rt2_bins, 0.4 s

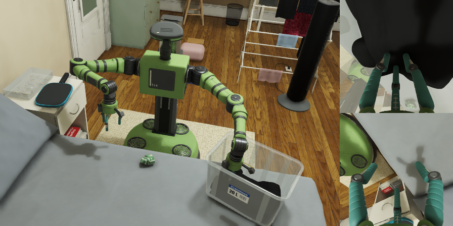R 421 -220 153, 9 0 -100, 100 2 9, 90. L 549 449 50, -4 -5 -100, 99 14 -5, 35. Camera 1692 281 1222, -80 -11 -58, -18 98 6

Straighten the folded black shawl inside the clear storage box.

0 128 128 128 128 128 128 30 114 131 128 128 130 128 166
